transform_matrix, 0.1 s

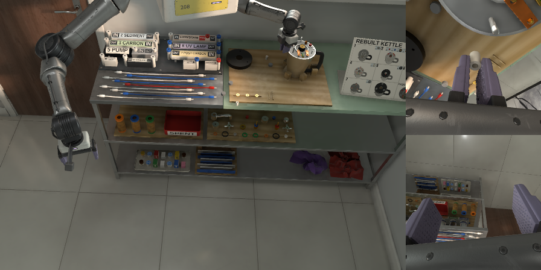R 490 -539 365, 0 0 -100, 0 -100 0, 94. L -34 481 210, 0 0 -100, 98 22 0, 13. Base. Camera 1278 -337 1456, -57 17 -80, 26 97 2
right matrix: 1.000 0.000 0.000 0.490 0.000 -1.000 0.000 -0.539 0.000 0.000 -1.000 0.365; gripper: 0.094
left matrix: -0.219 0.976 -0.003 -0.034 0.976 0.219 0.004 0.481 0.004 -0.002 -1.000 0.210; gripper: 0.013
base: 0.000 0.000 0.000

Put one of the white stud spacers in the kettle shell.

left matrix: -0.218 0.976 -0.003 -0.034 0.976 0.218 0.002 0.510 0.002 -0.002 -1.000 0.243; gripper: 0.009
